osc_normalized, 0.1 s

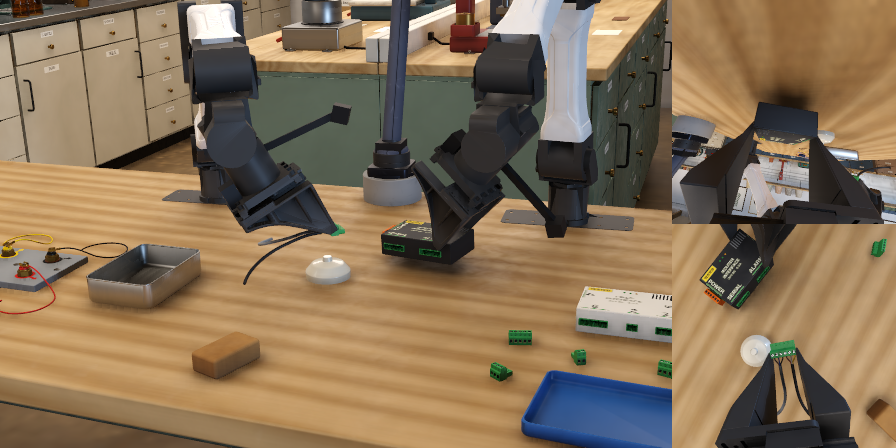R 422 31 96, -19 42 -89, 83 55 8, 30. L 302 171 49, -19 -64 -75, 96 -27 -1, 70. Camera 1512 430 479, -89 -32 -32, -32 95 -4

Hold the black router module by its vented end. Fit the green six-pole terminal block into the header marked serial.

[-0.118, -0.068, -0.022, -0.006, 0.011, 0.102, 0.48, -0.076, -0.087, -0.001, 0.002, 0.001, -0.033, -0.58]
